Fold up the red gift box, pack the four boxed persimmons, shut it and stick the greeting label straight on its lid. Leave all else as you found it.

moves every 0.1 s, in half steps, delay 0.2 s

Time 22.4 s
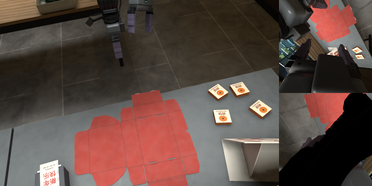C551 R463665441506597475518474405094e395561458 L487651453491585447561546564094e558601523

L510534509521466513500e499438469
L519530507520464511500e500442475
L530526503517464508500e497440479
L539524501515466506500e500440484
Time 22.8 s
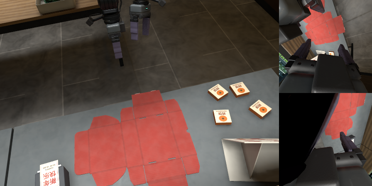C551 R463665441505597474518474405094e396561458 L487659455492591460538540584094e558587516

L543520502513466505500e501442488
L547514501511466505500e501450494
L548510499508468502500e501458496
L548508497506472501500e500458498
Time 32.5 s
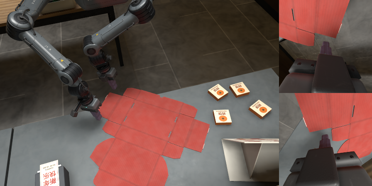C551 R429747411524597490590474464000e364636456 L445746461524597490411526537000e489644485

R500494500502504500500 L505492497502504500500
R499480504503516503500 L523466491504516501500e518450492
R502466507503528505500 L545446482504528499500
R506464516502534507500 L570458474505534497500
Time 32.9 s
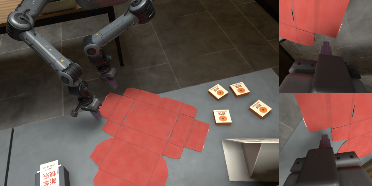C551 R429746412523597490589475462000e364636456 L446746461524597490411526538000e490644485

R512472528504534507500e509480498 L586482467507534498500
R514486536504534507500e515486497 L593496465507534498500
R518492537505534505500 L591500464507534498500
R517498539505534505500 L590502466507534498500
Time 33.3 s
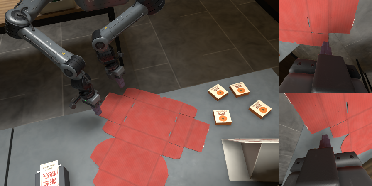C551 R430739415517598488579480442000e363633456 L460738455523597489423525559000e502632485

R517500541504534507500 L591500464507534498500
R519500542504534507500 L591500462505534497500
R519502542504534507500 L591500464504534499500e563496519
R518502543504536507500 L591500464506534499500e569512523
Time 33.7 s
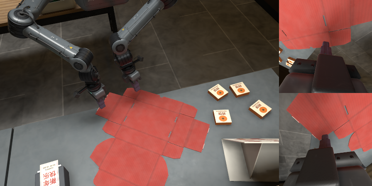C551 R434738424509599488561485422000e368633456 L480738447521597488442522578000e516628487

R519500542505536505500 L591500464507534498500e560514523
R519500540505534505500 L589502464505536497500e554514523
R517502541504534507500 L587502463505536497500e546514521
R520502544504534507500 L588500466505534497500e540518520
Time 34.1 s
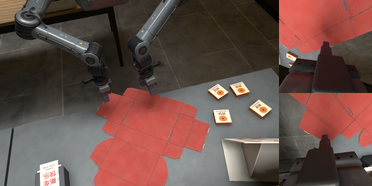C551 R438738433501599490538490408000e374635455 L500738439519597487464519591000e530630492

R521500542504534507500 L589500464505534497500e535510519
R519502542507534506500 L588502466507534498500
R519502542505534505500e541498502 L586500465507534498500
R519500540504534507500e544488504 L587500463504534499500
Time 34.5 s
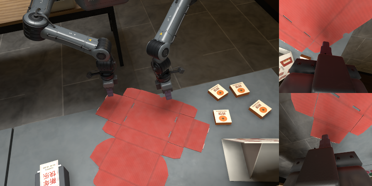C551 R443738442494600493513494401000e382638455 L520738431517598486490516598000e539633496

R521500540504534507500e544488504 L587500463504534499500e503518503
R521500542505534505500e542488506 L586500465505534497500e500528498
R521500542505534505500e539486507 L582502466505534497500e487534493
R521500540504534507500e539490509 L573502470505530497500e476538488
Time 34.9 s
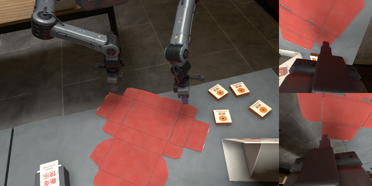C551 R447739452488599499487498401000e390637456 L540738423515598487516511598000e540634497

R518500535504530507500e535492508 L557502477503524497500e472534487
R511500521503518503500e518492502 L532500487500514498500
Re504498501 L509500496
L500500500500500500500
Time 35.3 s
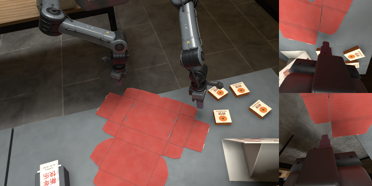C551 R452739461484599506463500407000e399634458 L556739417514598487538507592000e535642494

R498500500500500500500
R500500500
R502508500 L499508498
R504534499 L499534496
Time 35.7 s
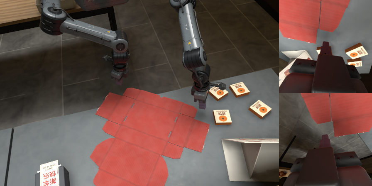C551 R452739461484599507460500408000e399634458 L557739417513598487540507592000e535643494

R506558499 L499560496
R506562499 L496562501
R509550496 L491548502
R512532495 L493526502
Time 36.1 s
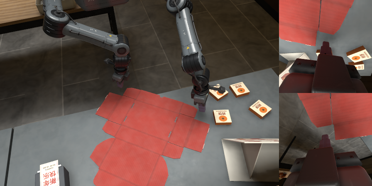C551 R453746461484598507460500408000e401639459 L557746416513598487540506592000e530649493

R514516495 L489512504
R516506494 L486504507
R514502493 L479504511
R502500492499496498500 L473504518501498502500
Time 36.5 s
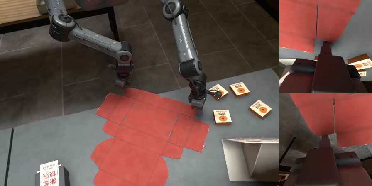C551 R455754460484598507460500408000e405645461 L555752417514598487540507592000e528654493

R493496488499494498500 L468504523501494502500
R485494484499490496500e481484491 L464504529503492505500
R479496485499488496500e476484490 L459504533505490505500
R473496483499486496500e472484489 L454506538505486505500
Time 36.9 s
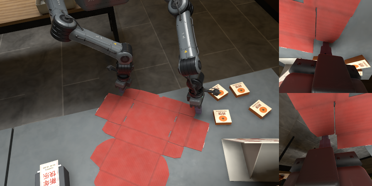C551 R453754459482598507462500407000e405645461 L554752419517598486537507593000e534650495

R464496479497482495500e462484487 L448506545505484505500
R457496475498480493500e456478485 L442504554505482505500
R453498474499478494500 L435504558504480507500
R450496468499474496500 L430504561504478507500
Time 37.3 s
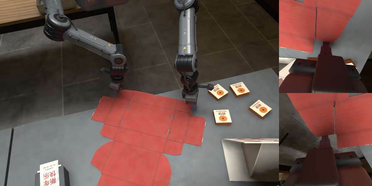C551 R444754456481598505473500404000e399642459 L549752426518598489526505596000e540648498

R449496465499472496500 L425504564505476505500
R448496467499472494500 L421504563505476505500
R451496466499474494500e440498492 L418504561504476507500
R457496465499476494500 L419504557504476507500
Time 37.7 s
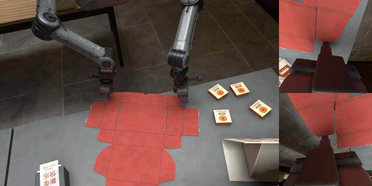C551 R430754449480598502491500400000e389638456 L538752439520598494509504600000e546646502

R464496469499476494500e449498498 L422504551504478507500
R472496473501478494500e455504500 L428504544502480507500
R477498476501480496500e456516502 L433506538502484507500
R484498480499484496500e462514503 L441504533502486507500e490500491
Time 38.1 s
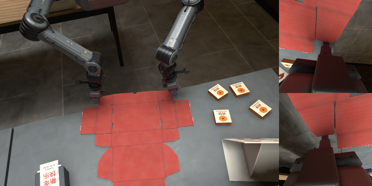C551 R418754441481598498509500400000e377637455 L525752451520598500490502599000e547648503

R479498483499488496500e468506503 L454504528501488504500e492496492
R481498483500490498500e475504502 L467504519501490502500e490492491
R483498486500492498500e479506503 L477502517501492502500e495492495
R478500489e472508504 L499500512
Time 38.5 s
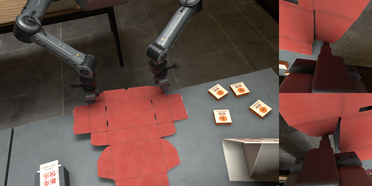C551 R412754437483598496521500402000e369640456 L514752458518598503479501598000e545648501

R475502494501498496500e464506506 L520502511501498504500
R484502500504500484500 L521504507498500518500
R492502506507502471500 L514506503493502529500e566512559
R494502509508502465500 L511506505492502535500e567514565
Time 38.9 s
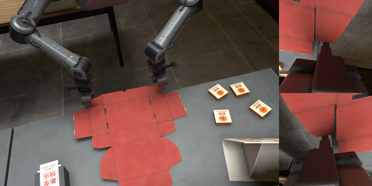C551 R407754434484599496525500403000e363641456 L513753461516599504475500597000e546647502

R496506507508500465500 L507508504492502535500
R507514506508500465500 L498516500492500535500
R513524505508500467500 L488524497492500535500
R516528504508500467500 L484528496492500533500
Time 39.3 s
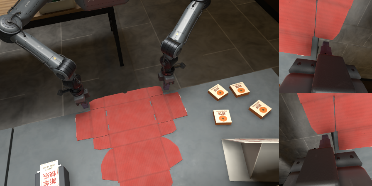C551 R406755435508600502524500403000e346642461 L516754462492600499477500597000e559649515

R518526502508502467500 L482528496492500533500
R516526504508502467500 L482526496492500533500
R514524503507500469500 L486524497491500529500
R508514502504500482500 L492514498494500517500
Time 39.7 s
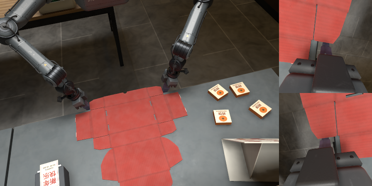C551 R410760436533594508524500403000e338649465 L513760461467594493477499597000e564655523

hold
hold
hold
hold
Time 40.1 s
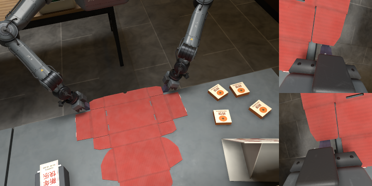C551 R411763437545588511523500403000e336653468 L511763460454588489477500597000e565659526

hold
R500500502
L500500502
L500500502
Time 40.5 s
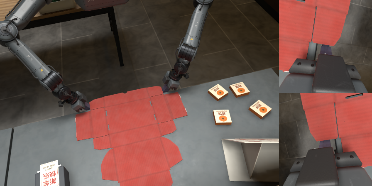C551 R411763437545588511523500403000e336653468 L511763460454588489477500597000e565659526

hold
hold
R498482500 L496482499
R494464499e485474505 L494464499
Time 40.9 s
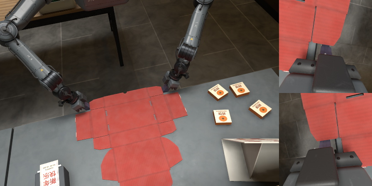C551 R411763437545588511523500403000e335653468 L511763461454588489477500597000e565659526

R495456497e482470506 L496458499
R500458500e487476503 L498460500
R507460504499500504500e491476502 L492458498501500496500
R516458504498500508500e501474496 L486456497504500491500
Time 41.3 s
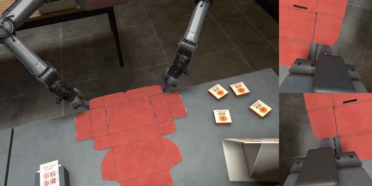C551 R410756437545588511523500403000e333649468 L510756461455588489477500597000e567656527

R524454504495500519500e523466483 L475454492507500481500
R532452505493500531500 L467452492507502471500
R541456508492500535500 L459456490508502465500e455464430
R549464510492500535500 L453464489509500463500e441464420
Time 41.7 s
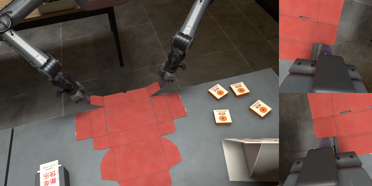C551 R414746438536593508523500403000e334643467 L506746460464593492477499597000e566651525

R553474511491500537500 L447474487509500463500e424472414
R554486513492500533500 L446486487508500467500e416482420
R553500513497500514500 L447500487503500486500
R547516511503500495500 L451516490499500506500
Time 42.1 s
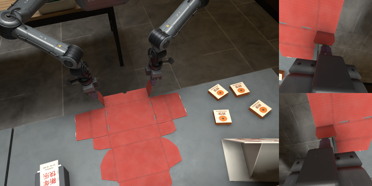C551 R425739440510599502523500403000e352636459 L496739457490599498477500597000e554644508

R542528514505500489500 L456528494497500512500
R540534512502500490500 L461534493498500510500
R535536506 L467538492499500504500
R526538504500500502500 L475538494500500498500
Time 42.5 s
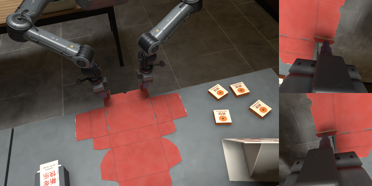C551 R434743443512599503523500403000e363638456 L486743455488599498477500597000e546646502

R516532504498500508500 L484532496502500492500
R508524502496500509500 L490524498502500490500
R504514501496500507500 L496514499502500492500
R498500501 L500500500
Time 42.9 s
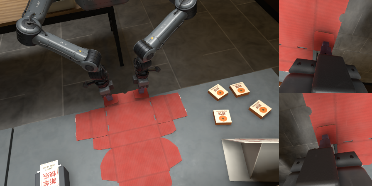C551 R440750444509600503523500403000e370644456 L481750454491600498477499597000e539651498

R490472498500500498500 L508472502498500501500
R481444495 L519444505
R475436494500500502500e473452500 L528436505500500498500e525456506
R471438493498500508500 L530438505502500492500e514452501
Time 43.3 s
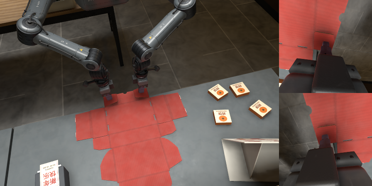C551 R438747443508600501523500403000e371643456 L482747454493600498477500597000e538651497

R465434492499500512500 L535432508503500488500e508428500
R457430490500500510500 L543430510504500491500
R446452487 L557452512503500495500e526438519
R437480487 L562482517e535460527
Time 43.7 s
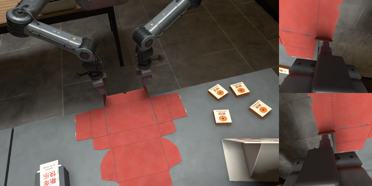C551 R431732442502600500523500403000e366632456 L489732456499600499477501597000e543639499

R457496492 L540496512
R486500497
R499502498500500502500 L502500499
R500500500
